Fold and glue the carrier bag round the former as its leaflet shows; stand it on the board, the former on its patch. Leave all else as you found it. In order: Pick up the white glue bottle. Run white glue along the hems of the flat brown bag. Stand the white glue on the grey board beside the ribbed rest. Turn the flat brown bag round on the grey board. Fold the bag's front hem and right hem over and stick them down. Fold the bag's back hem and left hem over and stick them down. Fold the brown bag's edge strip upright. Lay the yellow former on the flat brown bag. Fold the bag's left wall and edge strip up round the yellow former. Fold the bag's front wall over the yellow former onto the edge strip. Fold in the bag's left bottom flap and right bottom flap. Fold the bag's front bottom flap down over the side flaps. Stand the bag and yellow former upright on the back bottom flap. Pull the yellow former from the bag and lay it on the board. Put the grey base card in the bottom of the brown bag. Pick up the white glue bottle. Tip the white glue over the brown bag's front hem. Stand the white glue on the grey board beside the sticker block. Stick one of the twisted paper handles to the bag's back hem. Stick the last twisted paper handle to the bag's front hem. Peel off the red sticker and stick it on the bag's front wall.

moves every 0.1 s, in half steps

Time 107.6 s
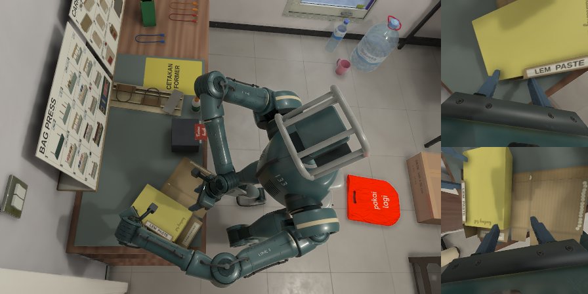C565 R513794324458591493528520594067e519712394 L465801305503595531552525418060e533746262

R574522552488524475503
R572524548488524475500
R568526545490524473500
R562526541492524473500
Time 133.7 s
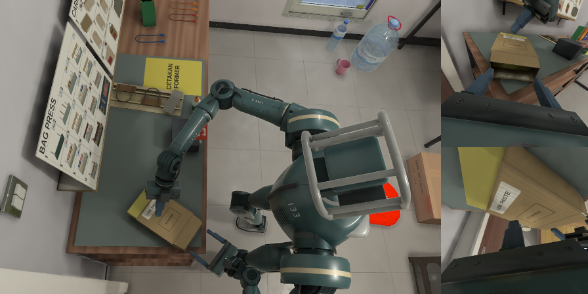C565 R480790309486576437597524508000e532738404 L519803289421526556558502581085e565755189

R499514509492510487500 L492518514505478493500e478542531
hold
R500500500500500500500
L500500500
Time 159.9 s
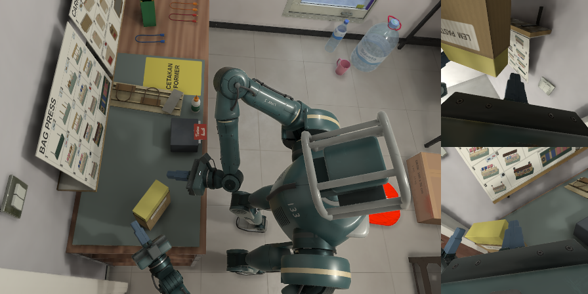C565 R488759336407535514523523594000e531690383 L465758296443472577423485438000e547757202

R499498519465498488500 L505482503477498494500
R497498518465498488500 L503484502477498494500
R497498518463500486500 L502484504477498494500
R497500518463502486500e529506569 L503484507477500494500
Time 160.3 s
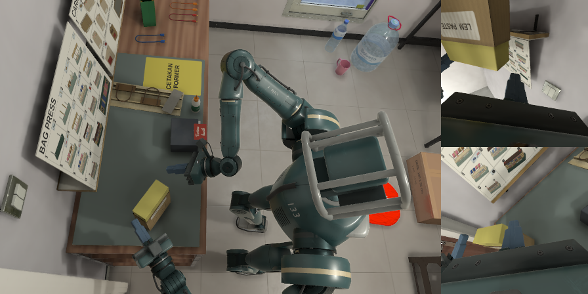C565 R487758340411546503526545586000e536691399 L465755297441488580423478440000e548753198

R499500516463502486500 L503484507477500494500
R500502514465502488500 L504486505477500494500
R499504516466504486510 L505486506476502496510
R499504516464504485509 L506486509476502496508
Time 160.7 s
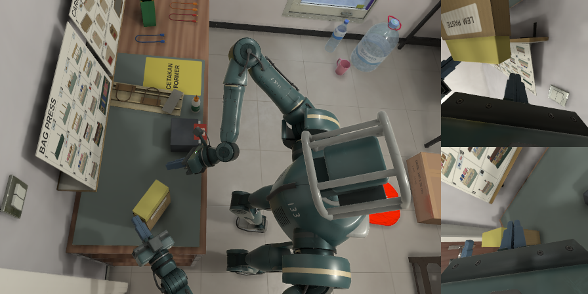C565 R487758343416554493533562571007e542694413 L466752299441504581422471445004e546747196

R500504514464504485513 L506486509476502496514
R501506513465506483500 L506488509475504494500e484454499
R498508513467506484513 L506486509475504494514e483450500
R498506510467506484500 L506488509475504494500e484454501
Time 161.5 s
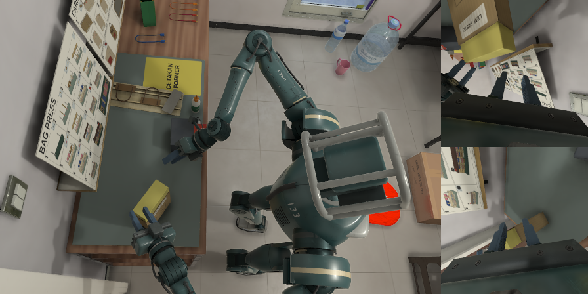C565 R486762348429564471556577531034e555704430 L469747303449537577416461463031e540729198

R498512506468510483507 L506492512473508496506
R500514507468510483500 L508492513473508493500
R499514504468510483508e517516517 L508494513473510493507
R498514503467510481500e514514512 L508494513472510495500
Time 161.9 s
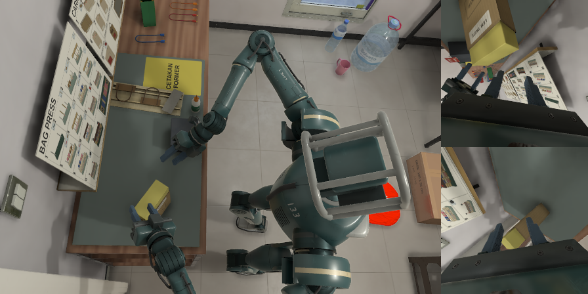C565 R486765349434564461567574509049e559708433 L471745306455554572412458477045e535723202

R499514502467510481511e514516512 L507494515472510495511
R500516500468510483500e514520515 L507496515473512493500
R500518500468508483510e510520510 L507498515473514493509
R498518496467508484500e507520507 L508500513471514492500
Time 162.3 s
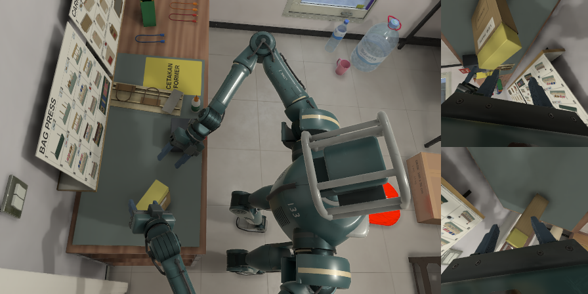C565 R486768350440562450576564488068e561712436 L472745308464569563409459493062e530717208

R499520494467510484507 L508502513471514492507
R501520491467510481500 L507502515471514492500
R500520490467508481507 L507504515471514492507
R498520489467508484500 L508506513471516492500
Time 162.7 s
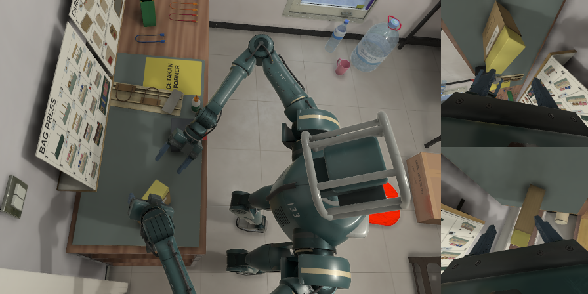C565 R485772348444556439582549469082e562716437 L474745311475583550407465511076e524712218

R499522487466508486500 L508510513471518492500
R500520483464508485500 L506512512470518491500
R500520478466506486500 L505514511470518491500
R502520477466504486500 L505516511471518489500
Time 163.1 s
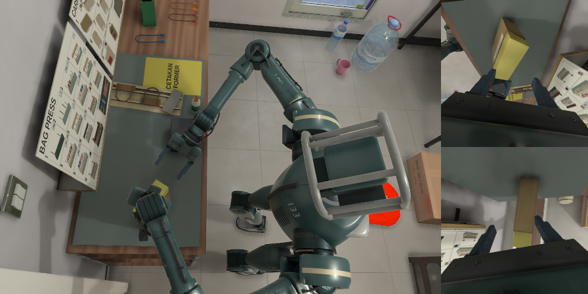C565 R485777344446545429584530455082e561723437 L475748314487593534408476531076e520708229

R501522474465504488500 L506520509471518489500e485484560
R501522471464504489500 L504524508471520489500e487484564
R503522468462502491500e485544487 L503526507471520489500
R504518466462500491500e483536486 L502528504471520489500
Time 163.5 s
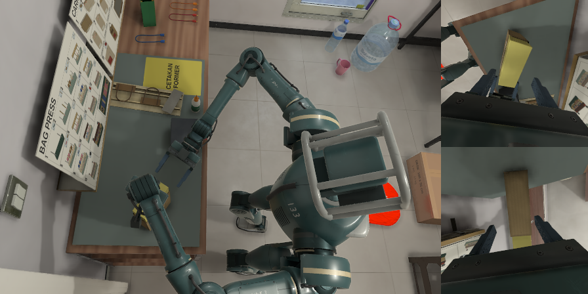C565 R486781337447530420585510448082e558730434 L476753315498599515412492547076e517705242

R504516466467500491500e481536482 L500528503474518489500
R502510480479500495500 L499518502483512493500
R500504493 L500508500
hold
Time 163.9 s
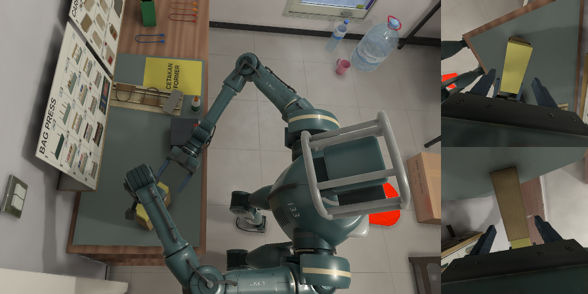C565 R486783334448521417585501447082e555735432 L476756316503600504416501554076e516706251

R501500498
R498500496500500500497 L499502502500500500496
R487500476 L500512500
R473500454502500501497 L503526500500498500500
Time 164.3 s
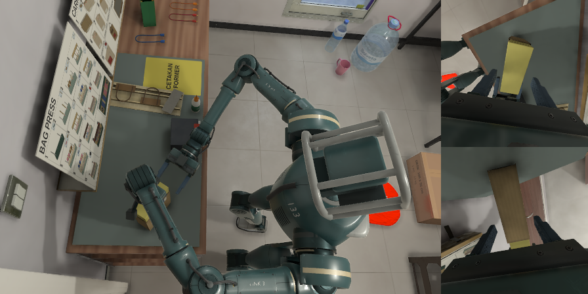C565 R485783331448520417585501447076e554736431 L476758316503600504416501554072e516706251

R464500443 L503534500500498500497
R464500443500498500497 L502534501500498500500
R466500444 L502532501500498500497
R466500447500500503500 L503532500
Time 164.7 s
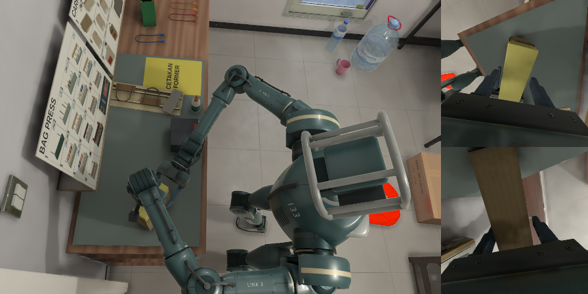C565 R477783318449521417585501448073e546741422 L477765316503600504415501552066e515710250

R480500466 L501520498
R492500490500500500500
hold
R500500500500500500496 L502500501500500500496
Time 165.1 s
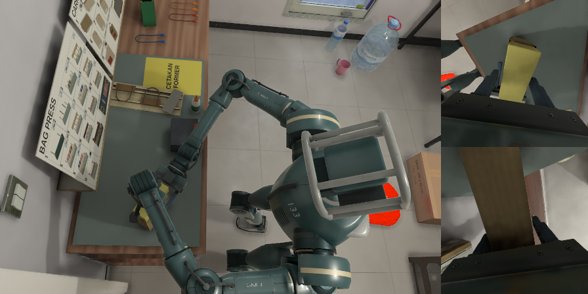C565 R476783316449520417585501448073e544743419 L477766316503600504415501552063e515711249

hold
R500500500500500500496 L500500500500500500496
hold
R500500500500500500496 L500500500500500500496
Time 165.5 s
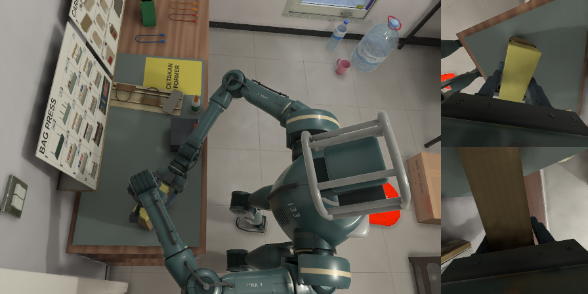C565 R476783315449520417585501448062e544744419 L477766316503600504415501552055e515711249

R500500500
R500500500500500500496 L500500500500500500496
hold
R500500500500500500496 L500500500500500500496
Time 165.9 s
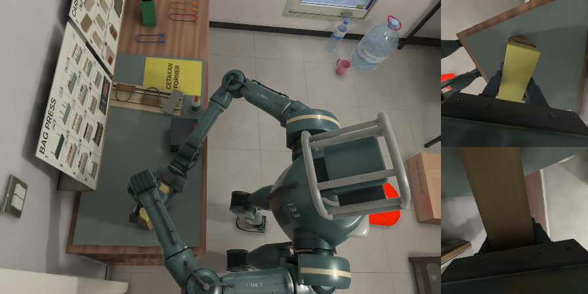C565 R475783315449520417585501448056e544744419 L477766316503600504415501552050e515711249

hold
L500500500500500500496
hold
R500500500500500500496
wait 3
L500494500500500500504
L500486500
L499474502
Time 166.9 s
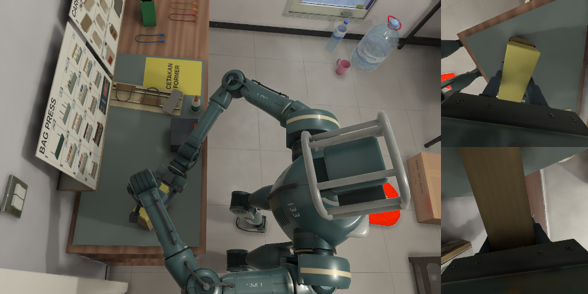C565 R475783315449520417585501448056e544744419 L477765316503600504415501552050e515711249

L500468500
L500458500
L500448500e506474502
L500440500e507466507
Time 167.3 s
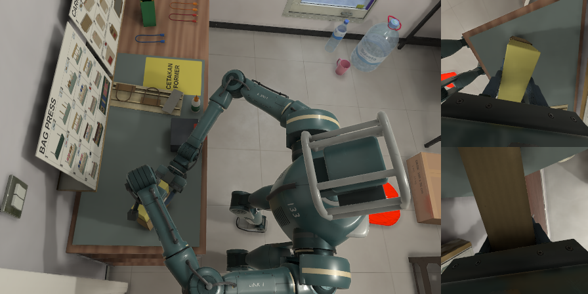C565 R475783315449520417585501448056e544744419 L477756316503600504415501552050e515707250

L500436500e508464510
L500434500
L500434500
L500434500
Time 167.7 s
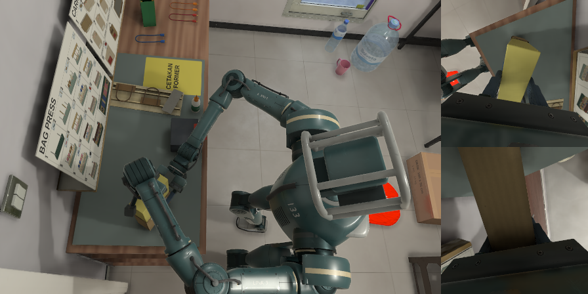C565 R475783315449520417585501448056e544744419 L477742315504600504415501552050e517700252

L500432500
L500434500
L502434501
L500434503
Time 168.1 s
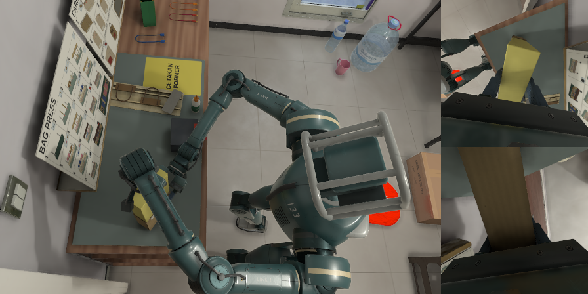C565 R475783315449520417585501448056e544744419 L477729316503600504415501552050e519695256

L499438502e516466523
L500460500
hold
hold
hold
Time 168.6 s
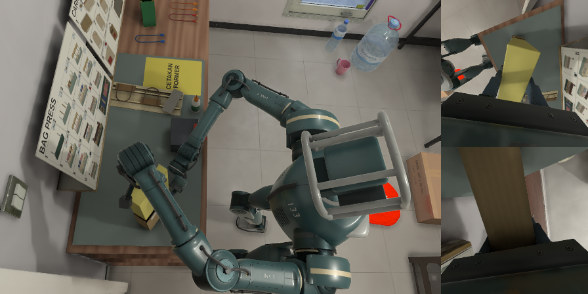C565 R475783315449520417585501448056e544743419 L477722316503600504415501552050e521690259

hold
R502494501500500500504 L526490494
R502488501 L554482489
R500482500 L569478485
